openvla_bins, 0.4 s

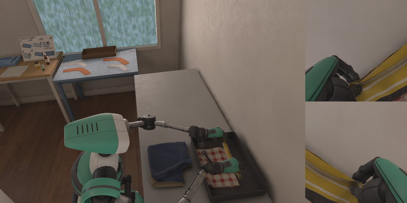R 474 377 1156, 62 53 58, 76 -60 -26, 0, tips 18 46 121, 23 60 126, 3 60 125, -12 53 121, -27 55 109. L 456 257 1316, 62 59 52, -78 50 37, 0, tips 15 -43 122, 20 -57 125, 4 -56 125, -13 -51 122, -28 -53 109. Base. Camera 1173, -6 -78 -62

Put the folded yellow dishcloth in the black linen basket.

131 143 142 128 128 128 0 128 128 128 128 128 128 128 128 128 128 128 128 128 128 128 130 143 142 128 128 128 0 128 128 128 128 128 128 128 128 128 128 128 128 128 128 128 128 128 128
